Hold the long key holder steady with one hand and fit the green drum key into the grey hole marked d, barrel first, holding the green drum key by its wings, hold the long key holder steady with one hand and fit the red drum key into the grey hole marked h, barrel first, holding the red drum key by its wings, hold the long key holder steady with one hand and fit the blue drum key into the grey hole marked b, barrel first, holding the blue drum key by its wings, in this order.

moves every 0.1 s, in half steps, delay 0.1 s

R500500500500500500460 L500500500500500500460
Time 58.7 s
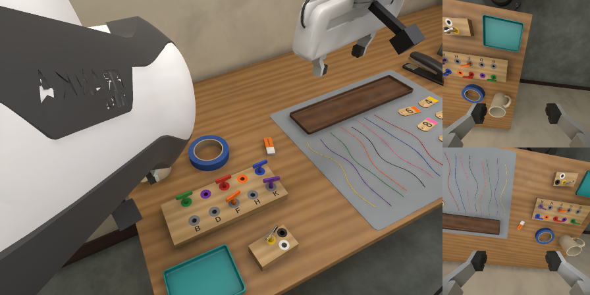C546 R546567358500600500415500447080e629495274 L458582307500600500415500447080e474495193

R489506498500494500460 L499506502499496494460
R475514494501484503460 L501516503496490488460
R457524490501474506460 L501526506495484482460
R445532487503468507471 L503532507495480478460
R431540485503466507500 L501538510494478475466
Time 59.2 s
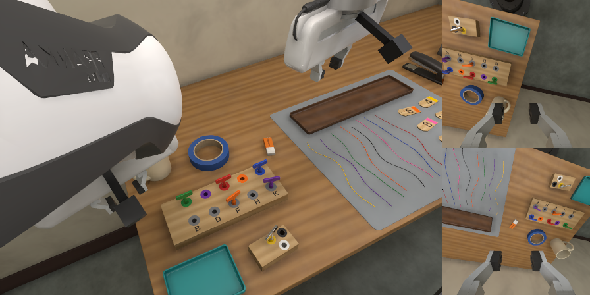C546 R539571357497600501424498435029e627495276 L458586308510599498421507439023e473495197

R422548484502466508500 L501546510493476474500
R417552481502466508500 L503552511493478474500
R416552480503466507500 L503556511494478475500
R415552482504466509500 L503560514494478475500
R416552480504466509500 L505562515495478473500
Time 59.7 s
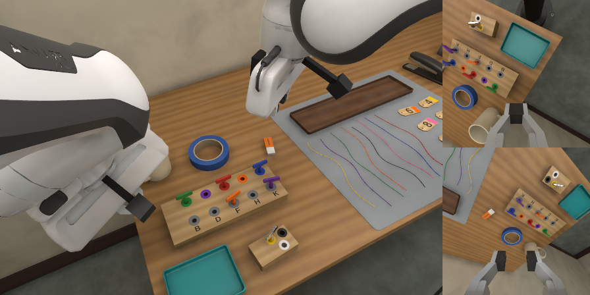C546 R517584352491600500450496413027e616495286 L459600311535594497440520423000e469498208

R416552480502466508500 L505562515494478475500
R416556480502466508500 L506562513494478475500
R419558482504466509500 L508562514494478475500
R420558481504466509500 L509560513494478475500
R420558481502466508500 L509556513494478475500
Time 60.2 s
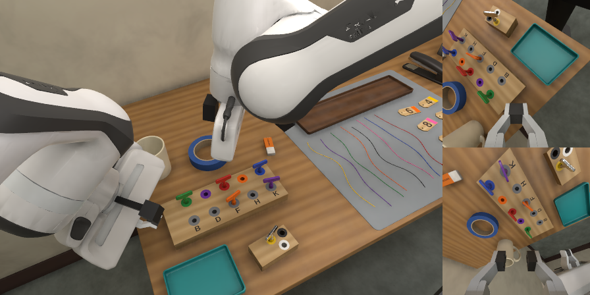C546 R494599346484599498482495402027e600501297 L461618315557582502464527411000e463504221

R421562483502466508500 L511554512493478474500
R425562484504466509500 L511548509493476474500
R431564482504466509500 L509542508494476475500
R441558484502466508500 L509534508495478473500
R457554490502466508500 L509528508495478473500
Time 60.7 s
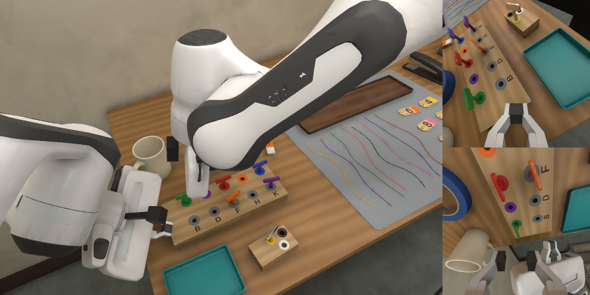C546 R474617340480598494516497401027e584512307 L463631318574566511491527404000e457512232

R471542494502470508500 L508520505495480478500
R483530497502476508500 L508512503496484483500
R491518499501486506500 L502508501497490489500
L500504500499496494500
hold
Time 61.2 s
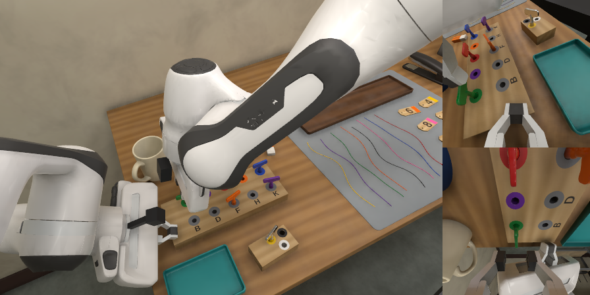C546 R468626339476597490538500408027e577520313 L465636319582554521509523403000e452517236

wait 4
L500502500
L500504500
L500506500
hold
hold
R500516500 L500508500
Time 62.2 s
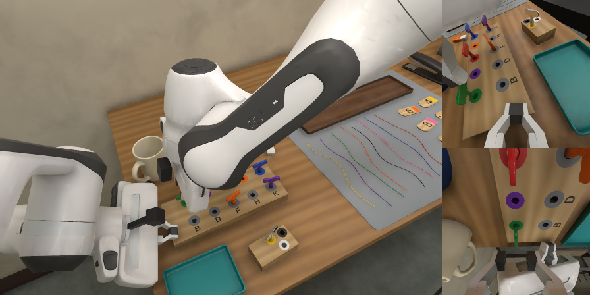C546 R468625339476597490538500407027e577520313 L465636319582554521509523403000e452517237

R500530500
R500532500
R500522500 L500506500
R500512500
hold
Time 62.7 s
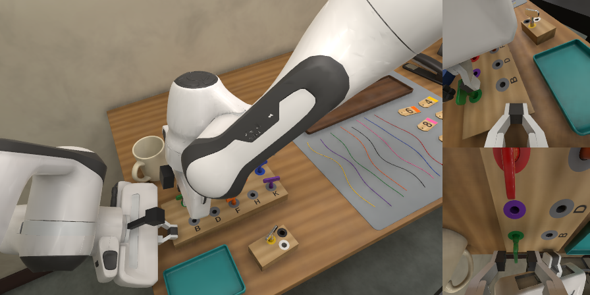C546 R468632339476597490538500407027e575522314 L465636319582553521509523403000e452517237

hold
R499500502500500500473
hold
hold
hold
hold
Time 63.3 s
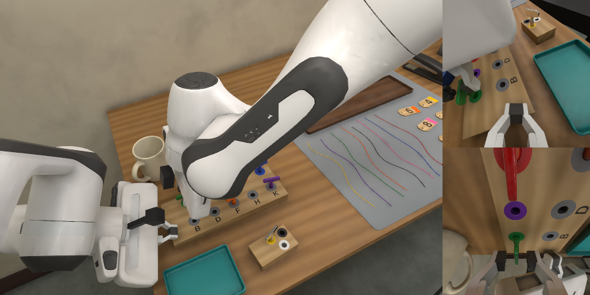C546 R468632339476597490538500407025e575523315 L465636319582553521509523403000e452517237

hold
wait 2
R500498500
R500490500
R500480500
R500468500
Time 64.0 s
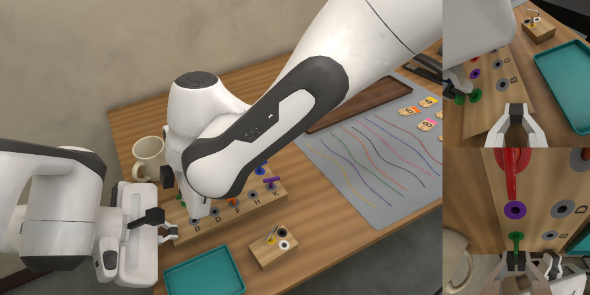C546 R468631339476597490538500407004e575522314 L465636319582553521509523403000e452517237

R504462498
R522470491500498500500
R542482482
R555492476500498500500
R559500473
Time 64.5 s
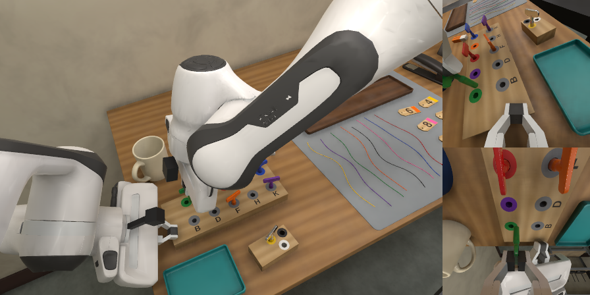C546 R473623337475596490538501408004e581516311 L465636319582553521509523403000e452517237

R550508477499496497500
R536510485
R517512492
R504512498
R500508500
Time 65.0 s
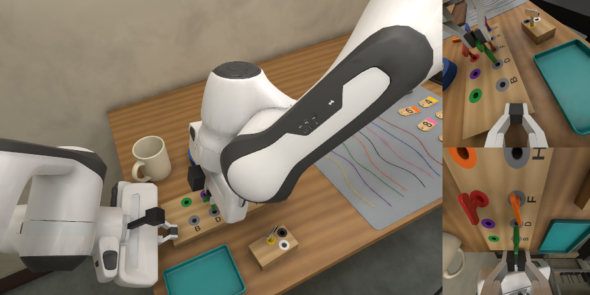C546 R484625332476597490540500408004e587510308 L465636319582554521509523403000e452517237

hold
R500500500 L500504500
hold
L500506500
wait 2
R499502502
R499504502
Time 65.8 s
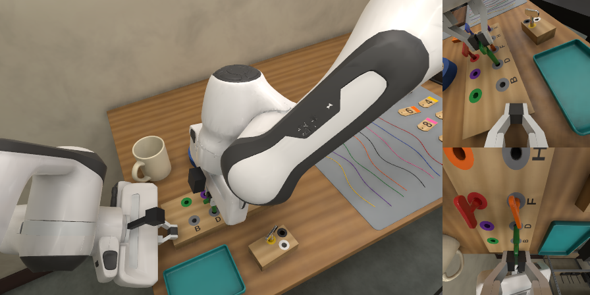C546 R484626332477597490540500408004e587511308 L465636319582554521509523403000e452517237

R500506500
R500508500
R500510500
R500512500
R500512500
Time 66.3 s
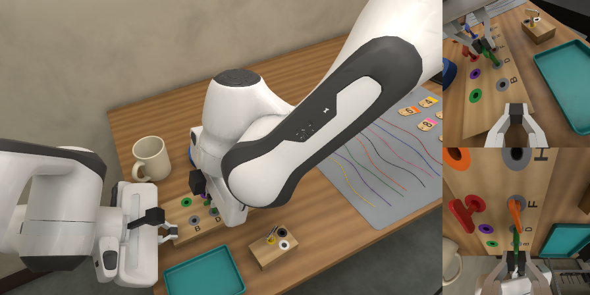C546 R484628332476597490540500408004e586511309 L465636319582553521509523403000e452517237

R500512500
R499512502
R500512500
R500508500
R500506500
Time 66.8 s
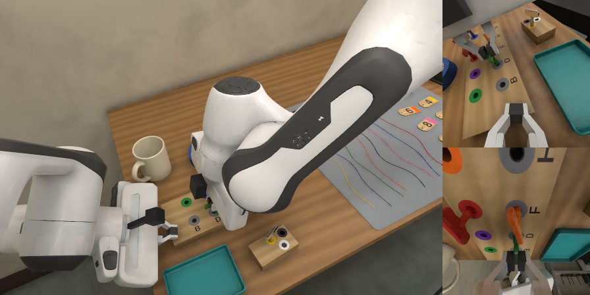C546 R484631332477597490540500408004e584513310 L465636319582553521509523403000e452517237

hold
R500504500
hold
hold
R500500500
hold
hold
hold
R500500500500500500523
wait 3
R500502500
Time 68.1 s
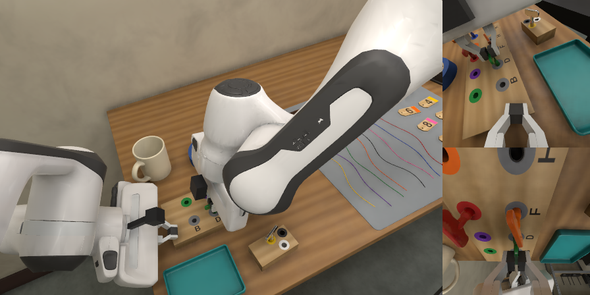C546 R484632332476597490540500408012e584513311 L465636319582553521509523403000e452517237

hold
R499496502
R501482506
R505468515
R511462531
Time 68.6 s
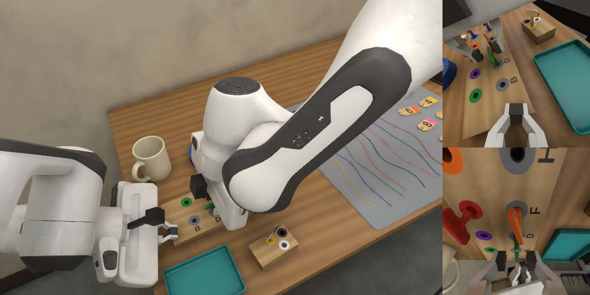C546 R484630332477597490540500408027e585513310 L465636319582553521509523403000e452517237

R517468548
R521482560
R520498558
R517510544
R511512528
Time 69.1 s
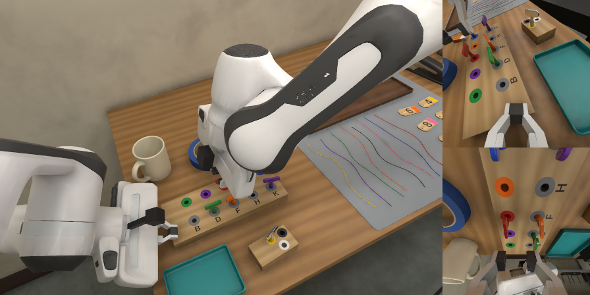C546 R489624345476597490540500408027e590510312 L465636319582553521509523403000e452517237

R503508514
hold
hold
hold
R500502500
hold
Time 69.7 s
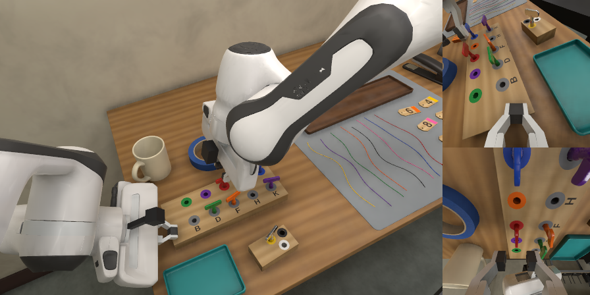C546 R490625349477597490540500408027e590511314 L465636319582554521509523403000e452517237

hold
hold
R500514500
R500530500
R500534500
R500524500
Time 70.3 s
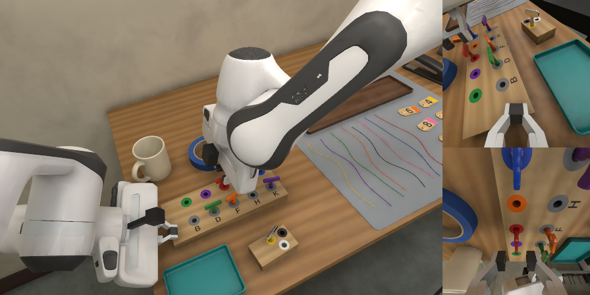C546 R490629349477597490540500408027e588513315 L465636319582553521509523403000e452517237

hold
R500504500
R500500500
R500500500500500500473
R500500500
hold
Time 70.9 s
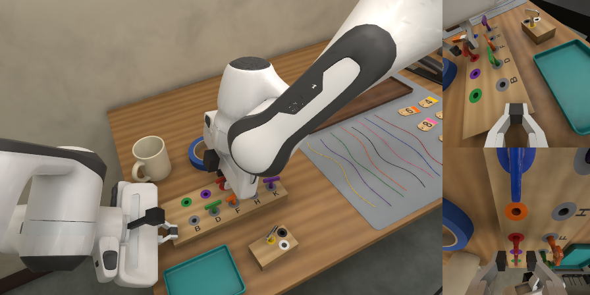C546 R490632349477597490540500408027e587514316 L465636319582553521509523403000e452517237

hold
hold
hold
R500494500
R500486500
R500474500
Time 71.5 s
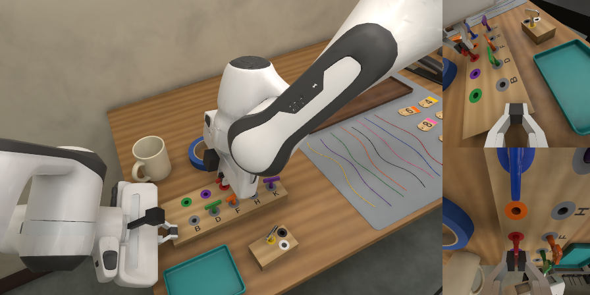C546 R490631349476597490540500408004e587514316 L465636319582553521509523403000e452517237

R500464500
R512464496
R533474485
R550488477
R558498475
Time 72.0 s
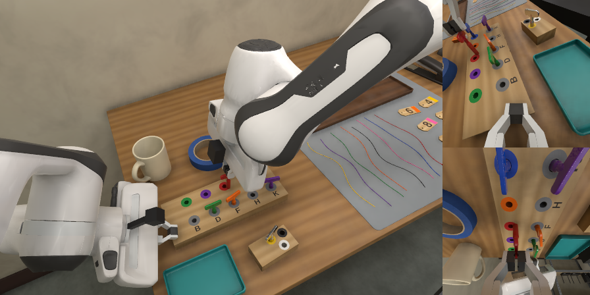C546 R495623347476597490540501408003e592509312 L465636319582553521509523403000e452517237

R555506476
R543508480
R526510488
R511512497
R503512499
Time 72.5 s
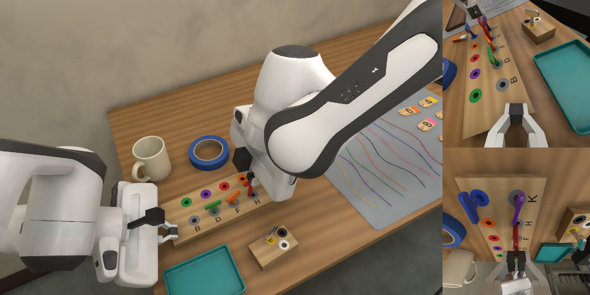C546 R507624342476597490540501408003e599504306 L465636319582554521509523403000e452517237

hold
hold
hold
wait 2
R496512500
R491512499498500499510
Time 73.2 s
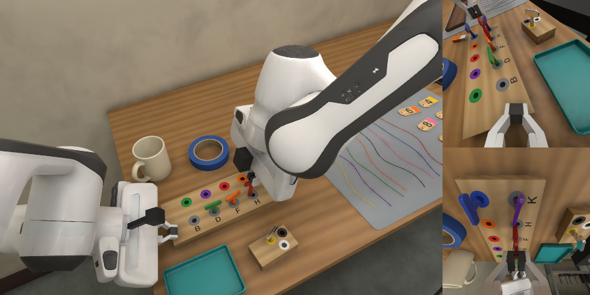C546 R507624342476597490540501408003e599504306 L465636319582554521509523403000e452517237

R493514500498500499504
hold
R499518497
R498522496499500502495
R498508499499500502487
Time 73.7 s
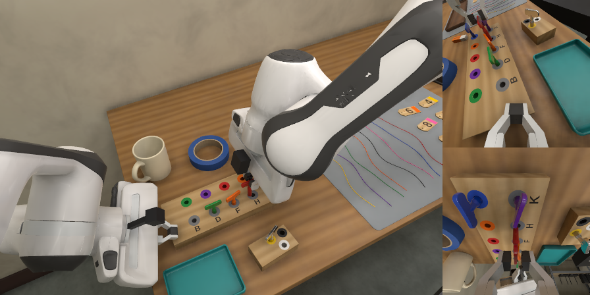C546 R506627342477597490540500408012e597505307 L465636319582553521509523403000e452517237

R500502500
hold
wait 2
R500500500
R502496501501500503500
R506494501
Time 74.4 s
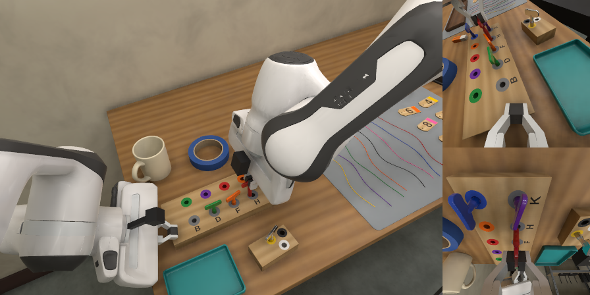C546 R506627342476597489540500408004e597505308 L465636319582553521509523403000e452517237

R509494501
R509498501
R504502500
R500506500
R498508499
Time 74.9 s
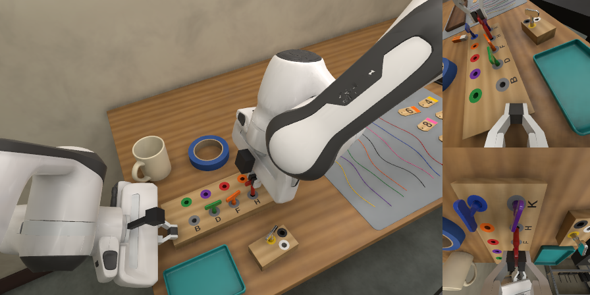C546 R508627342475596490540501408004e598504307 L465636319582554521509523403000e452517237

R500510500
R500512500
R500514500
R500512500
R500510500
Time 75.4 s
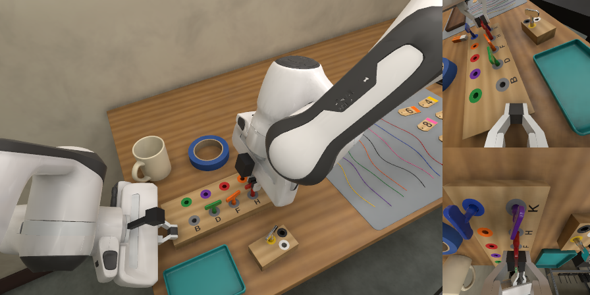C546 R507629342475596490540500408004e597505309 L465636319582553521509523403000e452517237

R500512500
R500510500
R499508502
hold
R500502500
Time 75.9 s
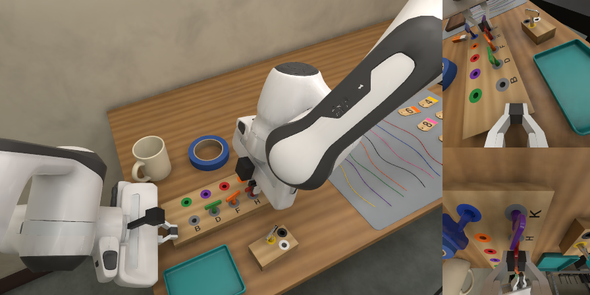C546 R507632342475596490540500408004e596507311 L465636319582554521509523403000e452517237

R500504500
hold
hold
R500500500
hold
hold
hold
R500500500500500500523
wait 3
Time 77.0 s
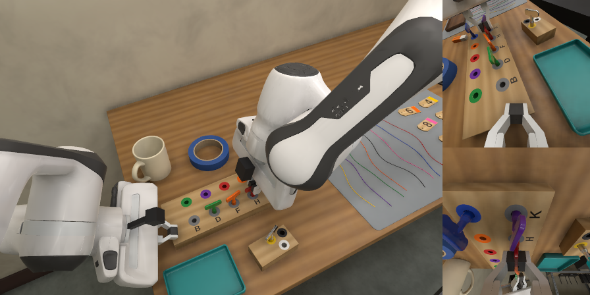C546 R507632342475596490540501408004e596507311 L465636319582553521509523403000e452517237

hold
hold
R499498502
R501484506
R504470512
R511462528
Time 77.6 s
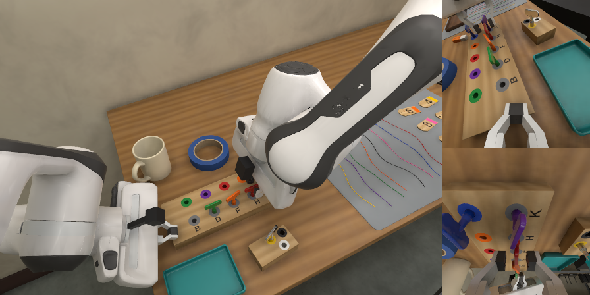C546 R507631342475596490540500408027e597506310 L465636319582553521509523403000e452517237

R515464545498500499500
R518478558
R518494558501500498500
R515508547
R509512531
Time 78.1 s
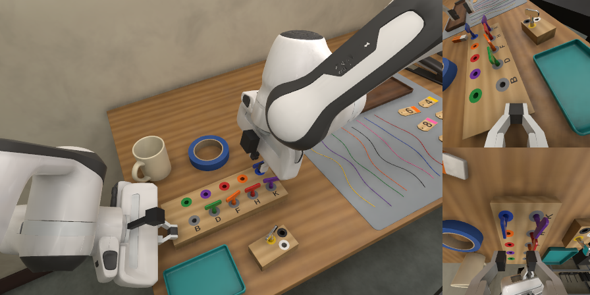C546 R512624354476596490540500408027e601504310 L465636319582553521509523403000e452517237

R505510515
hold
hold
hold
R500502500
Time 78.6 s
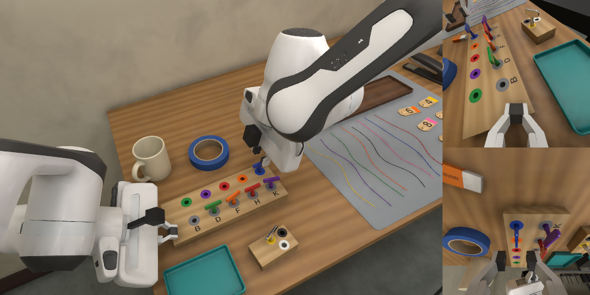C546 R513626359476597490540500408027e600506312 L465636319582554521509523403000e452517237

hold
hold
R500502500
R500514500
R500528500
R500532500
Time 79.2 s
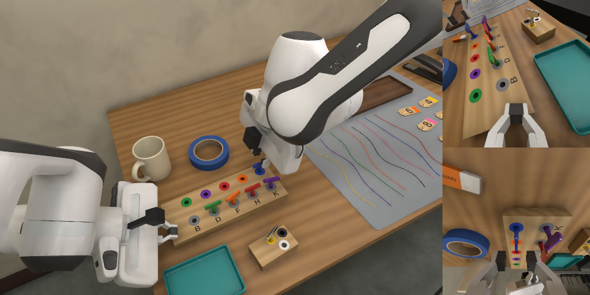C546 R513628359476597490540501408027e600506313 L465636319582553521509523403000e452517237

R500524500
R498512499
hold
R500500500
R500500500500500500473
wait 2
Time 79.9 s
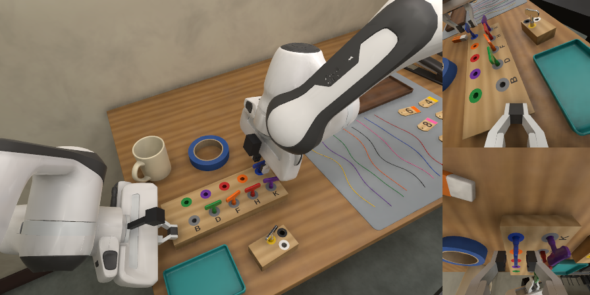C546 R513632359476597490540500408027e598508316 L465636319582553521509523403000e452517237

hold
hold
hold
hold
R500490500
